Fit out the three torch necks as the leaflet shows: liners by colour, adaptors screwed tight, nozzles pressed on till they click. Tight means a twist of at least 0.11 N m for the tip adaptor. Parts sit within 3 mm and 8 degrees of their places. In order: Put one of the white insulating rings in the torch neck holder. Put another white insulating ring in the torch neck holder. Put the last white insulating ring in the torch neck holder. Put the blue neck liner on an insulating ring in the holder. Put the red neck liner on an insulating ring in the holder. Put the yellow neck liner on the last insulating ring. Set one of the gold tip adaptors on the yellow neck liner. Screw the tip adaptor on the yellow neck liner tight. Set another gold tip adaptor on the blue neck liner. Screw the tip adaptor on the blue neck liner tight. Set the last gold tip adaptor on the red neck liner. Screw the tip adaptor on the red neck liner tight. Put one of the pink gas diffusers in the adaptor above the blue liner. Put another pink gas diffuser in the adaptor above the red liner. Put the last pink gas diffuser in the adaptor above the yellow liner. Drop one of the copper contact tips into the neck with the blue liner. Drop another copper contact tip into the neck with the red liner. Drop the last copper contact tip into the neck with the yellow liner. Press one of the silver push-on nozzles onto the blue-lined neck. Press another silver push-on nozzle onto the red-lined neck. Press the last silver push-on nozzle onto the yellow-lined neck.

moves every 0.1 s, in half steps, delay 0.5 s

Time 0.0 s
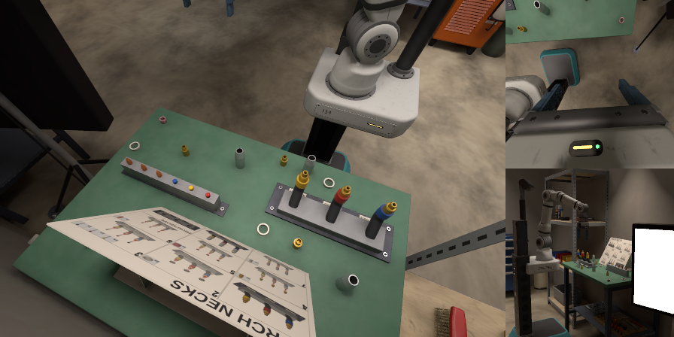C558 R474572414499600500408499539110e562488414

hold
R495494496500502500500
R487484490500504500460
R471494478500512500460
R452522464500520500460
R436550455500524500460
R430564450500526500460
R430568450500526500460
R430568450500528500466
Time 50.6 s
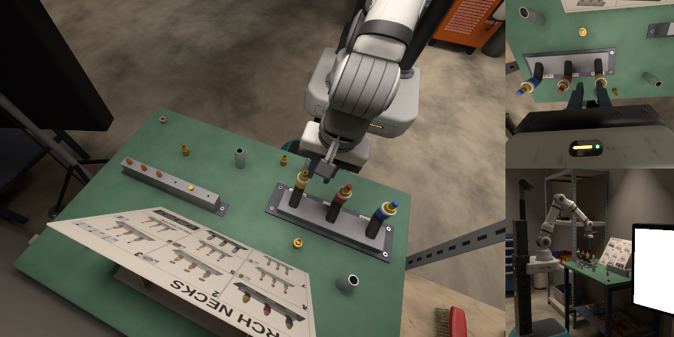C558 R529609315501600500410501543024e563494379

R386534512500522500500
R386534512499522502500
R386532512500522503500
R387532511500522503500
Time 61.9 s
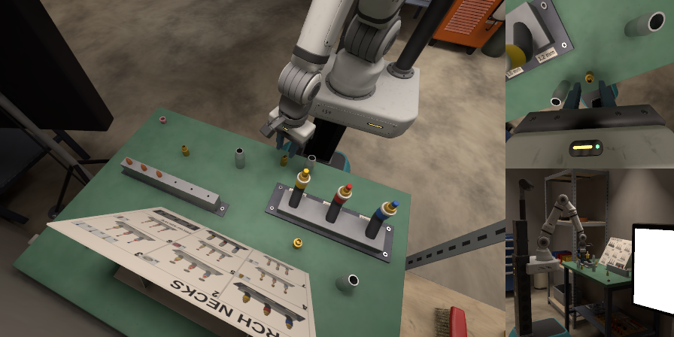C558 R525637352500600500427500568034e553496382

hold
R500514500
R501532498
R503550500
R502558501
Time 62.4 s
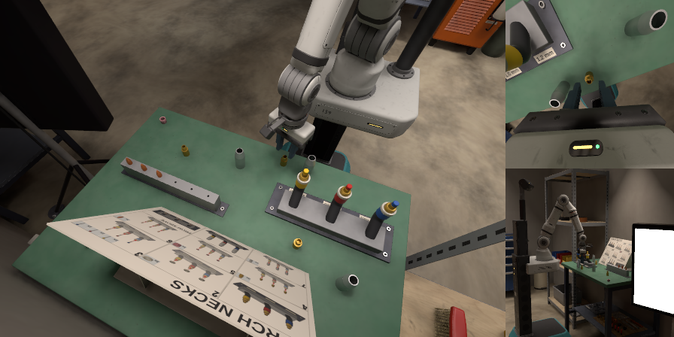C558 R525637352500600500427500568034e553496382

R502552501
R500538500
R500518500
hold
hold
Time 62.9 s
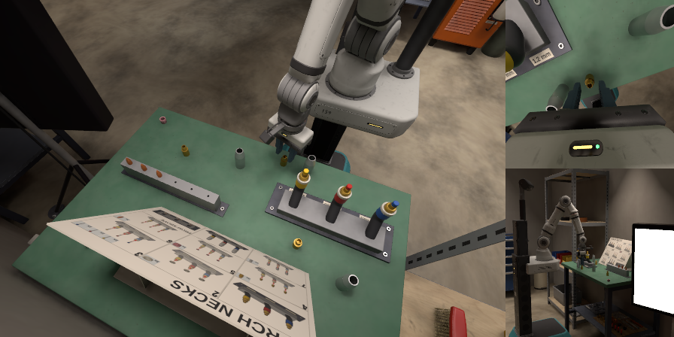C558 R525644351500600500427500568034e547501375

R500500500500500500467
hold
hold
hold
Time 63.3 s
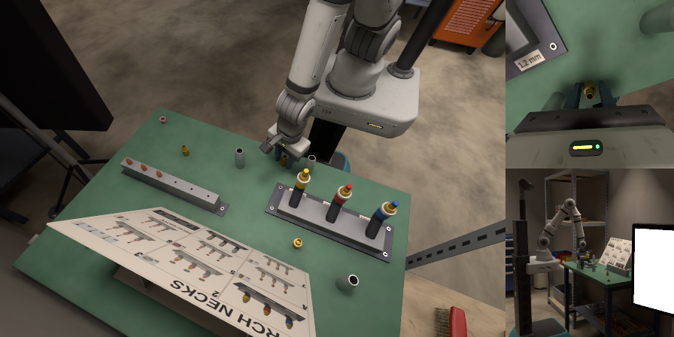C558 R525651351500600500427500568034e543504372

hold
hold
hold
hold
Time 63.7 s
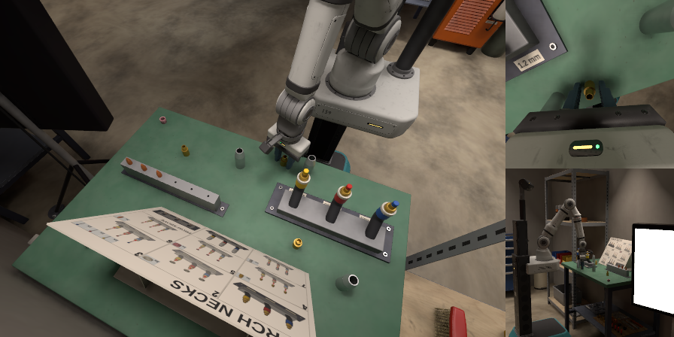C558 R525651351500600500427500568027e543504372

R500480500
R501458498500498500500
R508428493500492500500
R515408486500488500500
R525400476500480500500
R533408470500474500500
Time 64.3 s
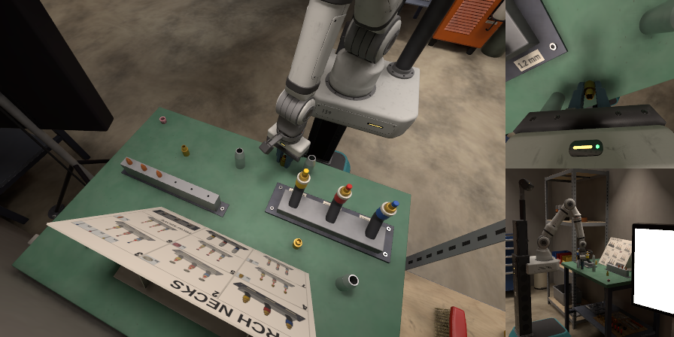C558 R525651351500600500427500568020e544503372

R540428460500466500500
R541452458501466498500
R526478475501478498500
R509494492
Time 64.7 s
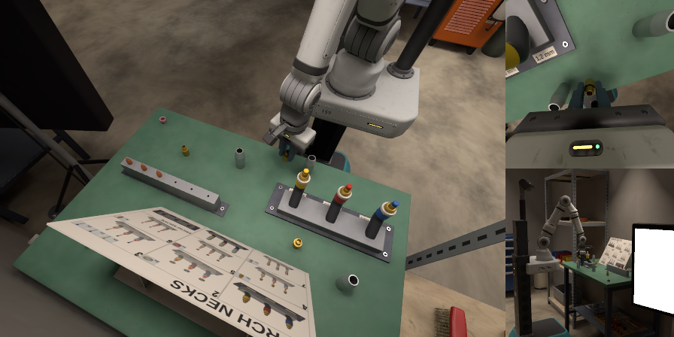C558 R527635350500600500423500563021e557494384

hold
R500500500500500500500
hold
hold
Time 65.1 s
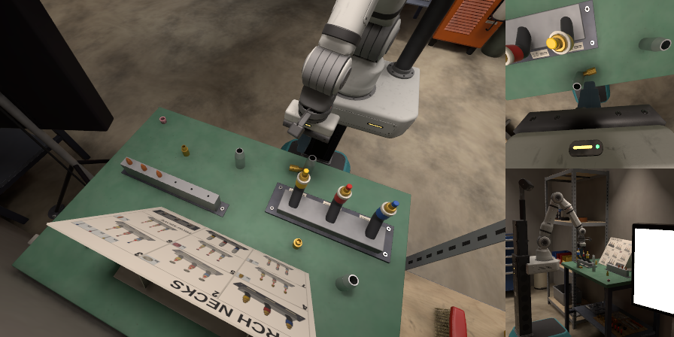C558 R535622342500600500411500545000e566491389

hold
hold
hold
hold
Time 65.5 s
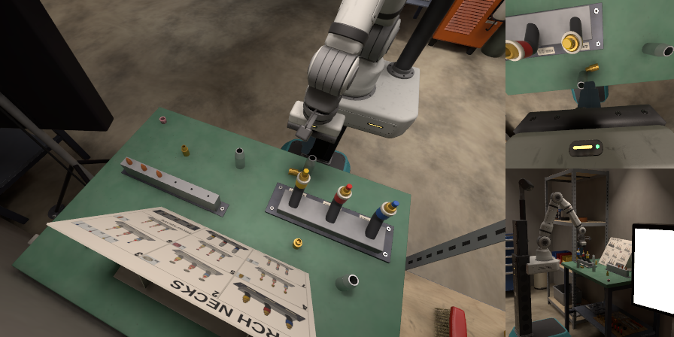C558 R535622342500600500410500543000e566491389

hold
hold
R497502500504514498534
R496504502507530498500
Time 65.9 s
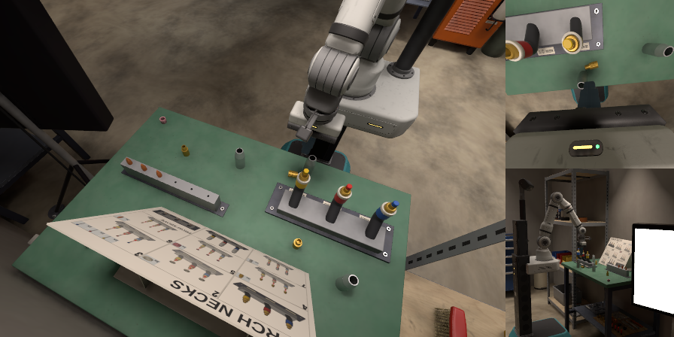C558 R535622342500600500410500543000e566491389

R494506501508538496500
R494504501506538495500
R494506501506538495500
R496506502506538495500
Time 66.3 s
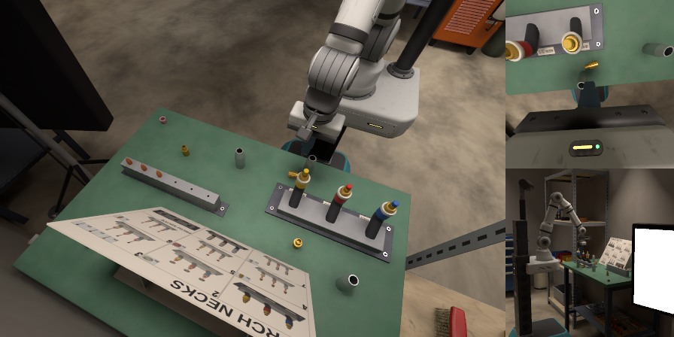C558 R535622342500600500410500544000e566491388

R497506500505536494500
R497504500506536492500
R496504499506538492500
R496506499505538494500
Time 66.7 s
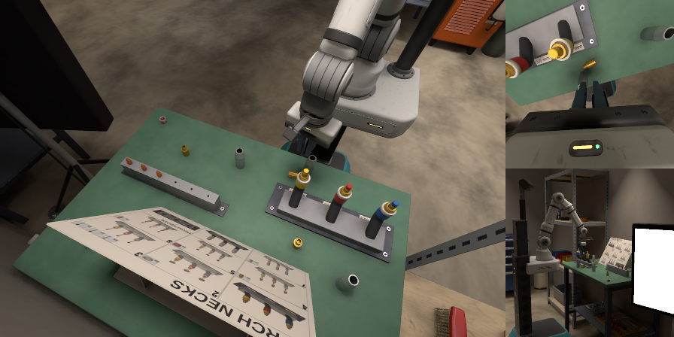C558 R534623342504600505425500566021e563492385

R496506499503538492500
R496506499503538492500
R496504499503536492500
R497504498502536491500
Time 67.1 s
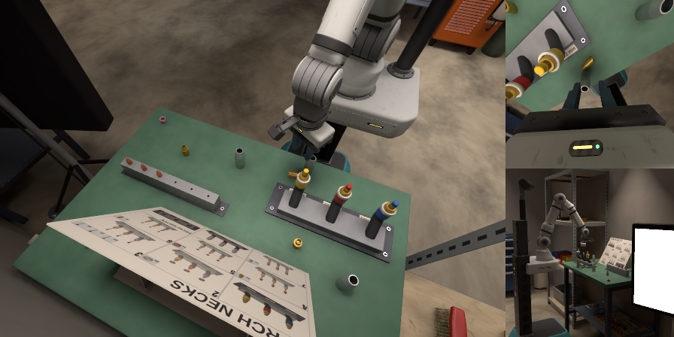C558 R533624342511599507445500583034e560494383

R497506498502538491500
R497508498502538491500
R495508496502536491500
R495510496500536490500
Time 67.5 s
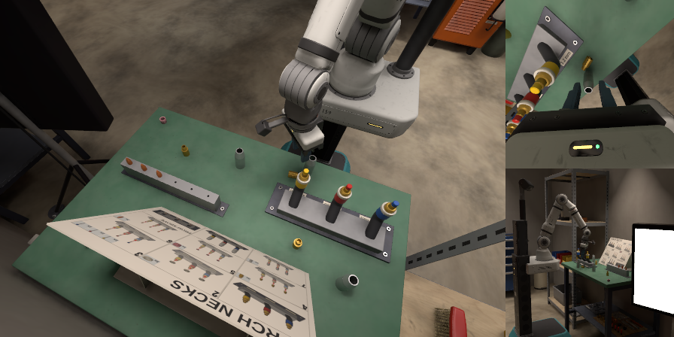C558 R532625342518598506469500595034e556495382

R495516496499538492500
R497524498499536492500
R498540499498526493500
R498556499498514496500
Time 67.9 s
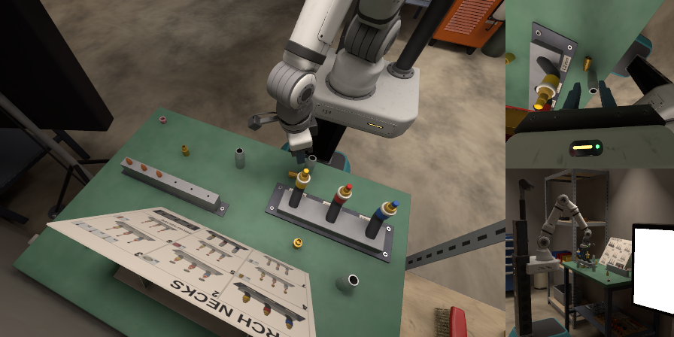C558 R531627341525597501496500600034e553496381

R498556499498506499500
R500544500500502500500
R500524503
R500508500
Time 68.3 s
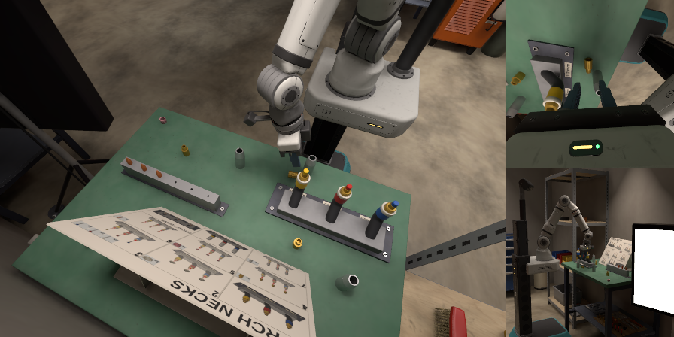C558 R531631341531595494521500598034e547499379

hold
hold
hold
hold
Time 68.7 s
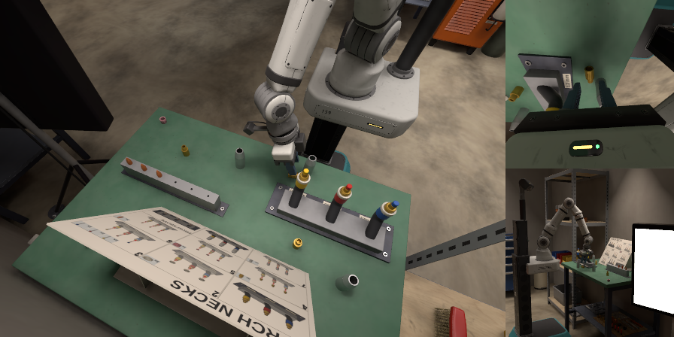C558 R530641340532595492525500597034e542504374

hold
R502512501
R502524501
R502534501
R500536500
R500532500
R499526502
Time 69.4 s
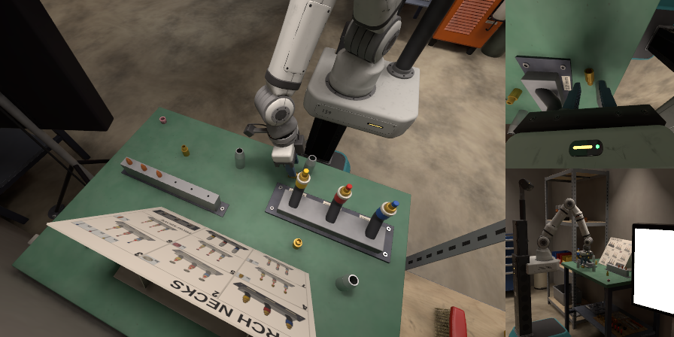C558 R530642340531595492525500597034e541504374

R500514500
R500506500
R500500500
R500500500500500500466
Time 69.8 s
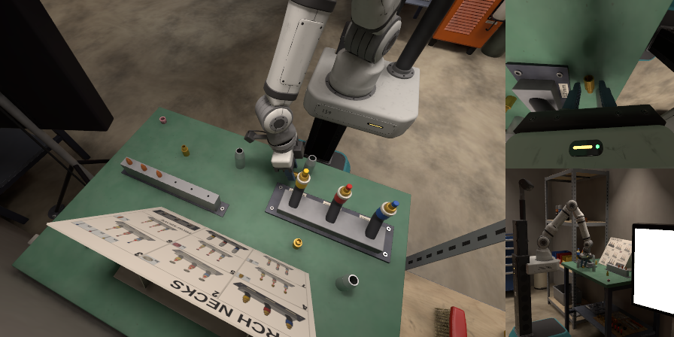C558 R531649340532595492525500597034e537508370

hold
hold
hold
hold
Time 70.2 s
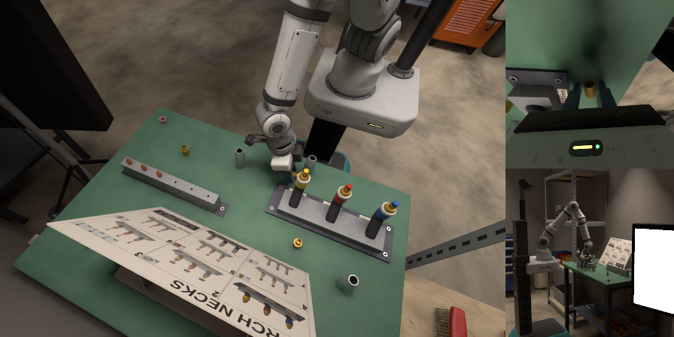C558 R531651340531595492525500597034e536510369

hold
hold
hold
R489492504
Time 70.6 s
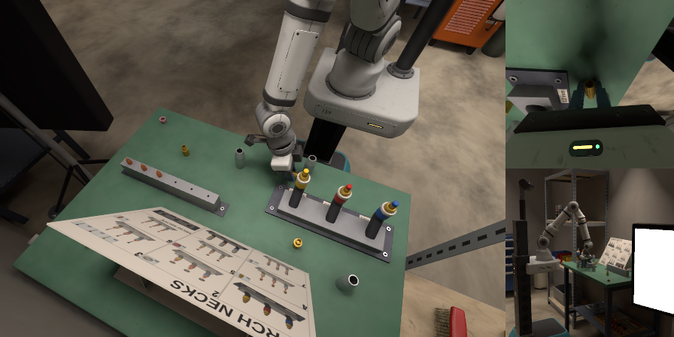C558 R530651340531595492525500597020e536510369

R475486506
R456488509
R443496513
R442500514
R449502515
R464506508
R479512504500500500510
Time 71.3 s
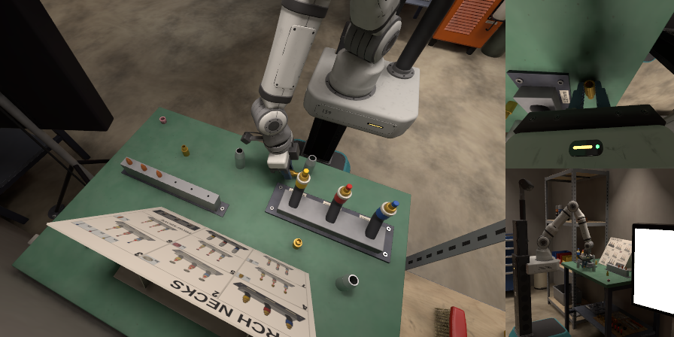C558 R526649342531595492525500597020e535509371

hold
hold
hold
R500500500
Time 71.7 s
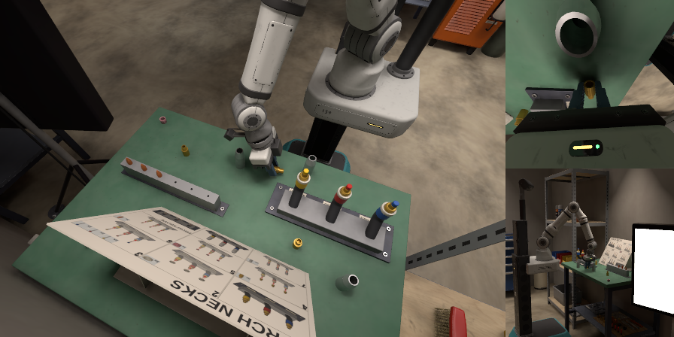C558 R515650344532594492525500597020e529512373

hold
hold
hold
hold
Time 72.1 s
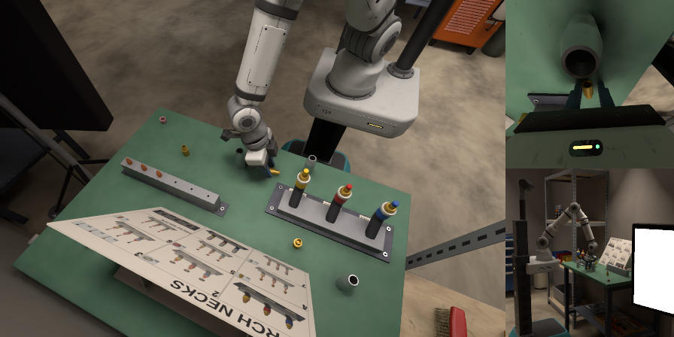C558 R515651344532594492525500597030e528513373

hold
hold
hold
hold
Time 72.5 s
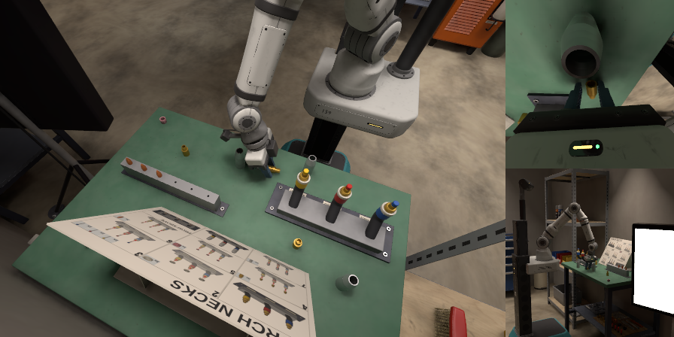C558 R514651344532594492525500597030e528513373

hold
hold
R502500501503502512504
R503502502506502525500
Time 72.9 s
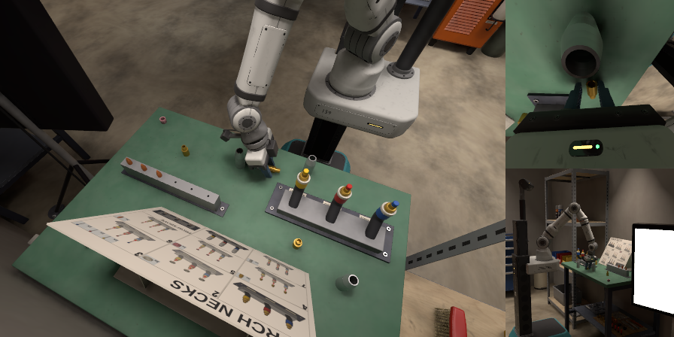C558 R514651344532594492525500597030e528513373

R506502502509500532500
R506502502509500532500
R503502502507500530500
R504502501507500528500
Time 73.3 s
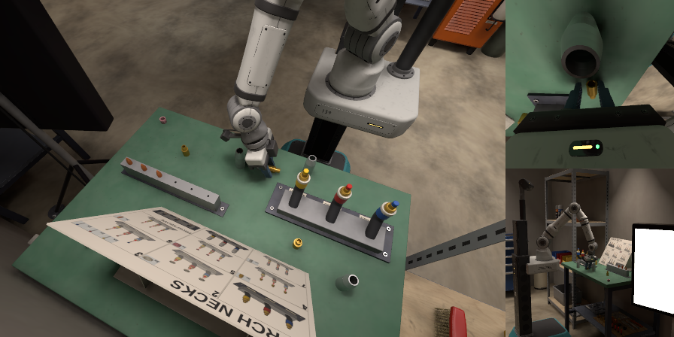C558 R514651344529595492526500597030e529512373

R503500500504500518500
hold
hold
R499500502500500500466
